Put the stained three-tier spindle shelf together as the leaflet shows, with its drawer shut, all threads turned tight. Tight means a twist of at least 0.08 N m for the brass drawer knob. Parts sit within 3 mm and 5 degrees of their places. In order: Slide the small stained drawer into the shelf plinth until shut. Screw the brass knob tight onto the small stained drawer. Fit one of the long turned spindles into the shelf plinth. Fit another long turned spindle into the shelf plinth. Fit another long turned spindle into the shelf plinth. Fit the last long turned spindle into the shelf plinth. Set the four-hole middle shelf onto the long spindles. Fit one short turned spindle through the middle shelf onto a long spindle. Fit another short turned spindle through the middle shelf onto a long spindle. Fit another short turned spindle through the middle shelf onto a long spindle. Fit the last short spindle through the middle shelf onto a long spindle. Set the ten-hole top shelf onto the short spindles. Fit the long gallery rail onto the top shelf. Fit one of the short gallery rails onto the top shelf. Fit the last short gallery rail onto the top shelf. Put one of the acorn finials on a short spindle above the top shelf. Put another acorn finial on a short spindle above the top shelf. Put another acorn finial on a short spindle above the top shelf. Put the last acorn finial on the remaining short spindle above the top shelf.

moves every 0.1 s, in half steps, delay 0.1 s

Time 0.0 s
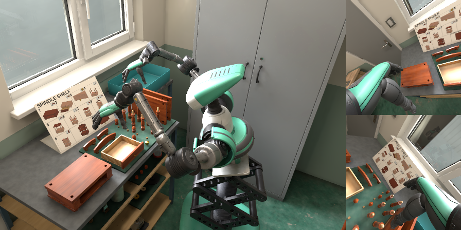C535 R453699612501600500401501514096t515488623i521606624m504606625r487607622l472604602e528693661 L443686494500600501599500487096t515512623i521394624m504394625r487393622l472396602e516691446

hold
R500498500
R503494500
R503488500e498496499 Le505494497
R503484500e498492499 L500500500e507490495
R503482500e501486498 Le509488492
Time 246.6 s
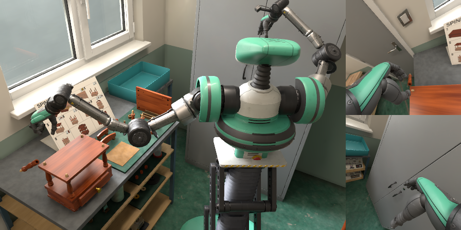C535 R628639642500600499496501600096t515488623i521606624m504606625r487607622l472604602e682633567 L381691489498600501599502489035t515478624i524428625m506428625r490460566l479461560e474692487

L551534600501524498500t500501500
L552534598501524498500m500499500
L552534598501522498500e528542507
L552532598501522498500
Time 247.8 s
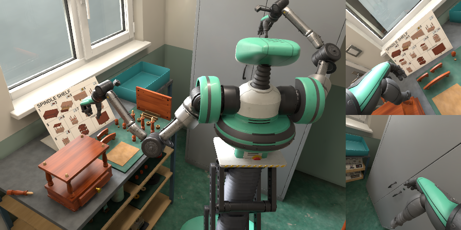C535 R628639642500600499496501600096t515488623i521606624m504606625r487607622l472604602e682633567 L412710547499600500584501446037t515479624i524427625m506427625r490460566l479461560e487712495

L552530598501524498500
L550532597500524500500
L550532597500522500500
L550530597500522500500e501500521
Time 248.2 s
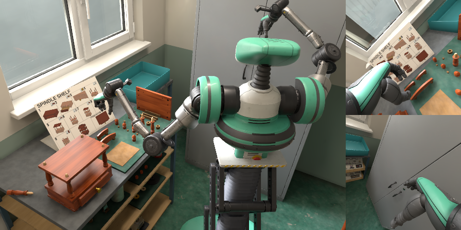C535 R628639642500600499496501600096t515488623i521606624m504606625r487607622l472604602e682633567 L423717567499600500574500433037t515479624i524427625m506427625r490460566l479461560e489714499

L550530597501522498500
L549530596501522498500
L552532595501522498500
L550532594500522500500
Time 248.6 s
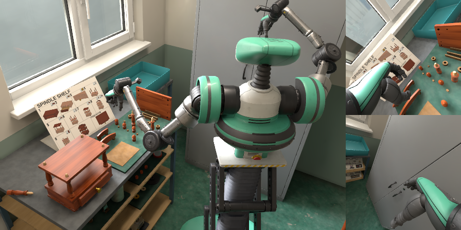C535 R628639642500600499496501600096t515488623i521606624m504606625r487607622l472604602e683633567 L434723587500600499563499422037t515479624i524427625m506427625r490460566l479461560e489714505

L549534593502522501500
L545536588502520501500
L538544574503518500500
L531552561501514498500
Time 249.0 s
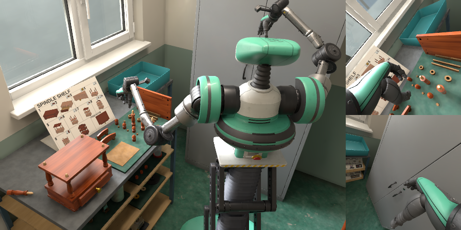C535 R628639642500600499496501600096t515488623i521606624m504606625r487607622l472604602e683633567 L444731605500600499550499414037t515479624i524427625m506427625r490460566l479461560e489714513

L522556543501510498500
L515554530502506501500
L507544516502504501500
L503530505
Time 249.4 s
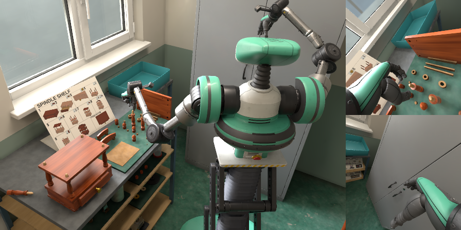C535 R628639642500600499496501600096t515488623i521606624m504606625r487607622l472604602e683633567 L448743614500600499544499410037t515479624i524427625m506427625r490460566l479461560e492715518

L500514500
hold
hold
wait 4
L500490500
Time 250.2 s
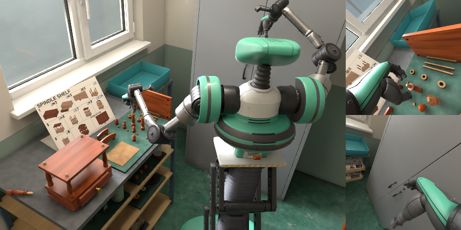C535 R628639642500600499496501600096t515488623i521606624m504606625r487607622l472604602e683633567 L448745614500600500544500410037t515479624i524427625m506427625r490460566l479461560e493715518

L500478500
L500458500
L500440500
L500418500
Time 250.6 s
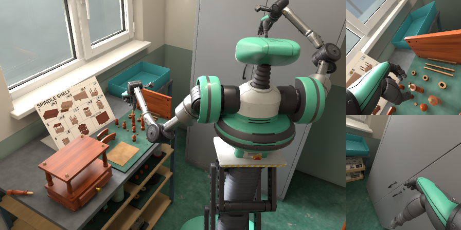C535 R628639642500600499496501600096t515488623i521606624m504606625r487607622l472604602e683633567 L448737614500600500544500410037t515479624i524427625m506427625r490460566l479461560e491714519

L501404498
L500402500500502500500
L498412499499506502500
L498436499499512504500
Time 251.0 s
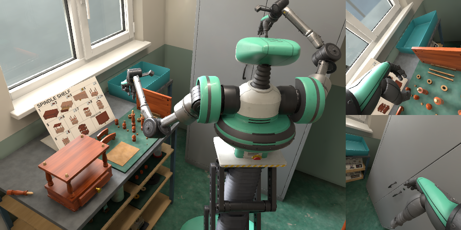C535 R628639642500600499496501600096t515488623i521606624m504606625r487607622l472604602e683633567 L448720614499600500543500410037t515479624i524427625m506427625r490460566l479461560e488710522

L498460499500520510500
L500486500500526513500
L500504500502530514500
L498512499500530513500
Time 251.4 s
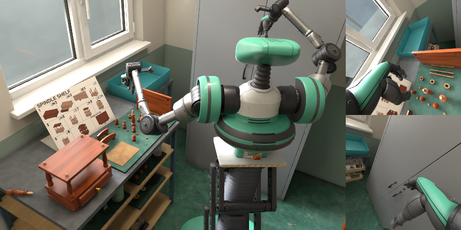C535 R628639642500600499496501600096t515488623i521606624m504606625r487607622l472604602e683633567 L448713614491600501526503404037t515479624i524427625m506427625r490460566l479461560e484706522

L498512499501526511500
L498508499501518508500
L500506500501510506500
hold
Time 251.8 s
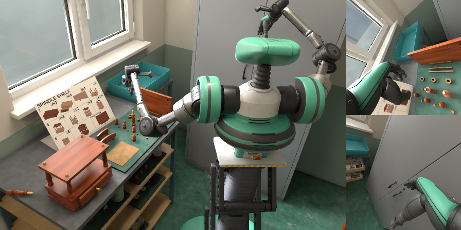C535 R628639642500600499496501600096t515488623i521606624m504606625r487607622l472604602e683633567 L447715614485599503513505401037t515479624i524427625m506427625r490460566l479461560e484706520

L500500500500502500500
hold
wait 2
Lt500504501i499495501m500504498
Lt500514502i497485502m499517487
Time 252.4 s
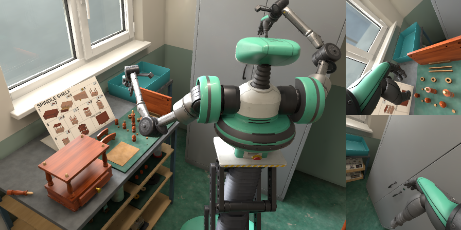C535 R628639642500600499496501600096t515488623i521606624m504606625r487607622l472604602e683633567 L447715614485599503511505401037t515479624i524427625m506427625r490460566l479461560e483706519

Lt500524501i496478501m499528468
Lt500527498i495477498m500522459
Lt500519496i494483496m501510466
Lm501502485
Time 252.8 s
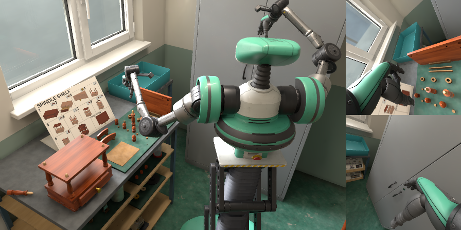C535 R628639642500600499496501600096t515488623i521606624m504606625r487607622l472604602e683633567 L447715614485599503511505401064t515506625i519400626m505456586r490460566l479461560e483706519

Lt500503499m501501494
Lm500500497
hold
hold
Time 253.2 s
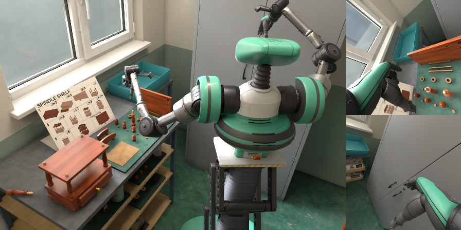C535 R628639642500600499496501600096t515488623i521606624m504606625r487607622l472604602e683633567 L447715614485599503511505401072t515512623i515394624m506457575r490460566l479461560e483706519

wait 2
B499501501
B498505505
B496511509
B494517514
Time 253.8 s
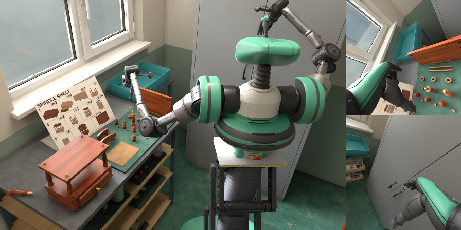C535 R626639642500600499495501600096t515488623i521606624m504606625r487607622l472604602e680633568 L446715612484599503512505401072t515512623i515394624m506456574r490460566l479461560e481706517

B492522518
B490527523
B488532527
L500500497 B486536530
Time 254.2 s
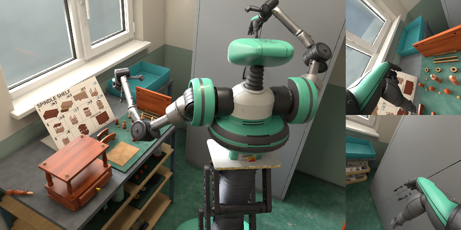C535 R608639640500600499489501599096t515488623i521606624m504606625r487607622l472604602e665633569 L430715600484599502518505402072t515512623i515394624m506456574r490460566l479461560e470706505

B485540533
B484543536
B483545539
B482546540
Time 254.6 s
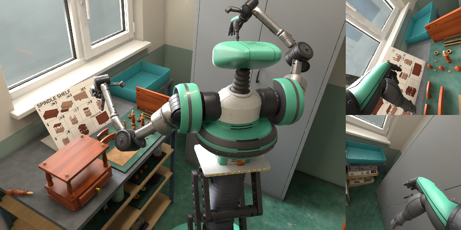C535 R583639635500600499481501598096t515488623i521606624m504606625r487607622l472604602e647633568 L408715580484599501526505404072t515512623i515394624m506456574r490460566l479461560e458706491

B481548541
B481549541
B481548541
B482547540
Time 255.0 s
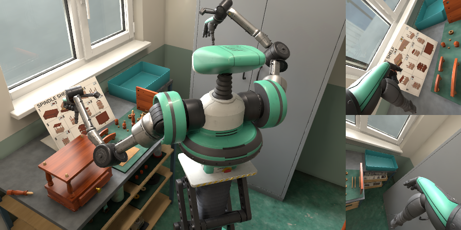C535 R544639622500600499468501595096t515488623i521606624m504606625r487607622l472604602e613633564 L378715545484599499538505408072t515512623i515394624m506456574r490460566l479461560e437706460

B482545538
B484543536
B485540534
B486537531
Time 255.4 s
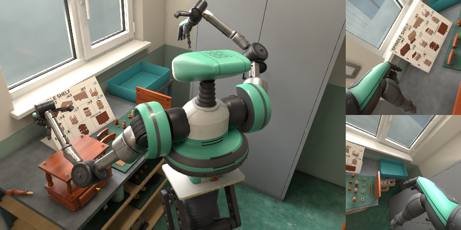C535 R516639609501600499459501591096t515488623i521606624m504606625r487607622l472604602e595633560 L359716516485599497547505412072t515512623i515394624m506456574r490460566l479461560e427706442

B487533527
B490528524
B492523520
B493517515
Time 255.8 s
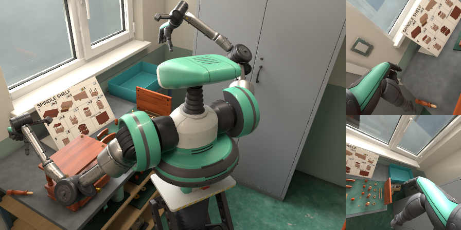C535 R492639595501600500451501587096t515488623i521606624m504606625r487607622l472604602e573633553 L343716489485599496555505417072t515512623i515394624m506456574r490460566l479461560e418706419

B495512510
B498506505
hold
hold
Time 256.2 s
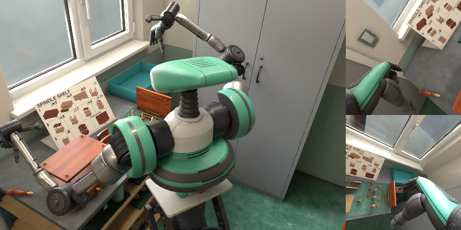C535 R486639591501600500449501586096t515488623i521606624m504606625r487607622l472604602e569633551 L340716481485599496557505418072t515512623i515394624m506456574r490460566l479461560e417706415

hold
hold
hold
hold
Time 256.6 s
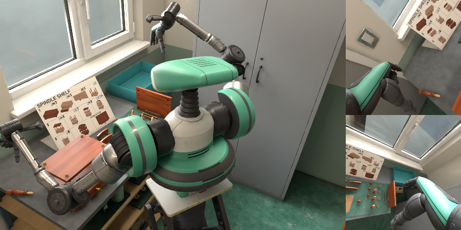C535 R486639592501600499449501586096t515488623i521606624m504606625r487607622l472604602e569633551 L340715482485599495557505418072t515512623i515394624m506456574r490460566l479461560e416706415

hold
hold
hold
hold
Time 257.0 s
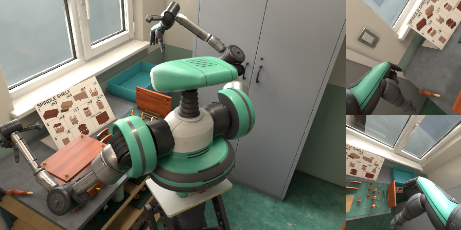C535 R486639592501600499449501586096t515488623i521606624m504606625r487607622l472604602e569633551 L340715481485599496557505418072t515512623i515394624m506456574r490460566l479461560e416706415

hold
hold
hold
hold
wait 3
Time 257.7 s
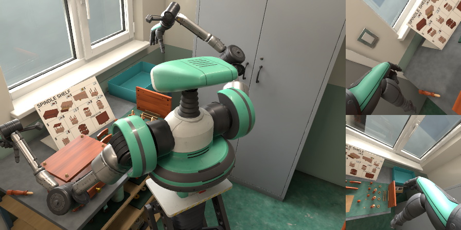C535 R486639592501600499449501586096t515488623i521606624m504606625r487607622l472604602e569633551 L340715482485599496557505418072t515512623i515394624m506456574r490460566l479461560e416706415

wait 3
L500508500499504502500t500493502i500509502
L501520498499508502500t500487502i500514502
L499538494497514503500t500485501i500516501
L496552489496520505500t500489500i500512500
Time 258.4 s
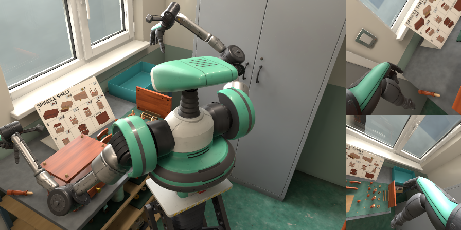C535 R486639592501600499449501586096t515488623i521606624m504606625r487607622l472604602e569633551 L340719481483599495552505415052t515500625i515409626m506456574r490460566l479461560e418707414

L493568479495526506500t500492499i500511500
L491578472495530509500t500490500i500512500
L491578470497532510500t500488500i500512500
L490572471498532512500t500489500i500510500
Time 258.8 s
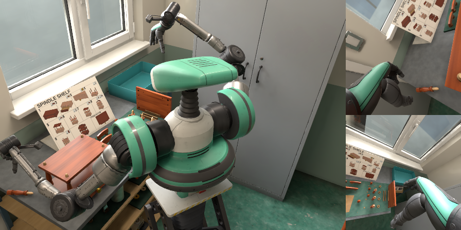C535 R486639592501600499449501586096t515488623i521606624m504606625r487607622l472604602e569633551 L338735476477597496533504406033t515487625i515424626m506457574r490460566l479461560e421710409

L492564478497530513500t500491500i500505500
L496558486496530515500t500501500
L501554496495528516500t500497499i500508499m500500499r500500499l500500499
L503554503496526515500t500497500i500502500m500500501r499500500l501500500
